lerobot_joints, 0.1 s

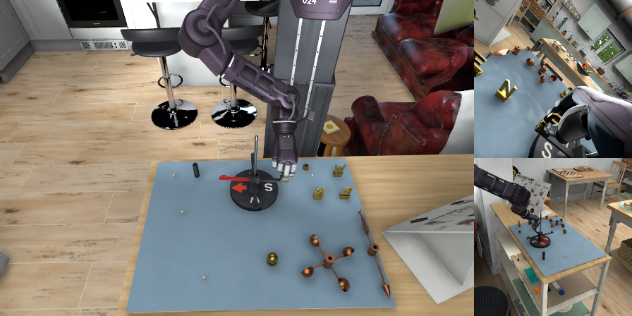R joints 70 27 -121 105 7 -63 106, 465 -39 86, 14 0 -99, 97 19 14, 0, tips 11 34 104, 19 45 106, 3 47 106, -9 36 47, -18 35 43. Torso joints 889. Base. Camera 989 -81 721, -66 -12 -74, -16 99 -1
{"j1.pos": 70.0, "j2.pos": 27.4, "j3.pos": -121.1, "j4.pos": 104.7, "j5.pos": 6.8, "j6.pos": -63.4, "j7.pos": 106.3, "grip.pos": 0, "thumb_x.pos": 11.4, "thumb_y.pos": 34.2, "thumb_z.pos": 103.7, "index_x.pos": 19.3, "index_y.pos": 45.3, "index_z.pos": 105.8, "middle_x.pos": 3.5, "middle_y.pos": 46.8, "middle_z.pos": 105.5, "ring_x.pos": -8.9, "ring_y.pos": 36.1, "ring_z.pos": 47.0, "little_x.pos": -18.5, "little_y.pos": 35.2, "little_z.pos": 43.0, "t1.pos": 888.8, "forward.pos": 0.0, "left.pos": 0.0, "turn_left.pos": 0.0}

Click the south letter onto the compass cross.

{"j1.pos": 69.8, "j2.pos": 27.4, "j3.pos": -121.1, "j4.pos": 104.6, "j5.pos": 7.0, "j6.pos": -63.0, "j7.pos": 106.2, "grip.pos": 0, "thumb_x.pos": 14.4, "thumb_y.pos": 50.0, "thumb_z.pos": 96.7, "index_x.pos": 17.2, "index_y.pos": 34.3, "index_z.pos": 101.7, "middle_x.pos": 4.1, "middle_y.pos": 36.2, "middle_z.pos": 100.1, "ring_x.pos": -9.1, "ring_y.pos": 36.4, "ring_z.pos": 46.9, "little_x.pos": -18.1, "little_y.pos": 35.2, "little_z.pos": 43.0, "t1.pos": 887.9, "forward.pos": 0.0, "left.pos": 0.0, "turn_left.pos": 0.0}
